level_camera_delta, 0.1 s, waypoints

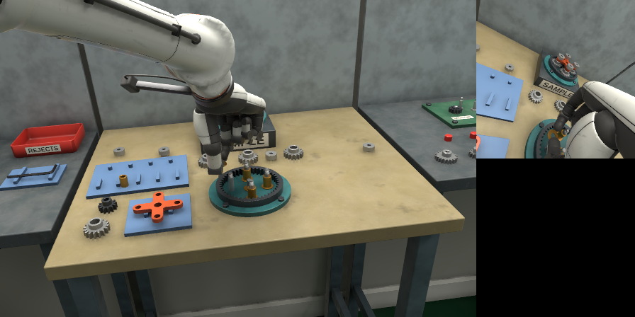R -49 377 683, 1 100 3, 24 -3 97, 5, tips 24 48 155, 25 84 157, 9 64 89, -14 61 79, -31 60 72. Base. Camera 1289, -3 47 88, 100 6 0

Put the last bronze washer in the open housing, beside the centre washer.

R519509493501485500495t501506497i501494497m500499501r500500500l501500501
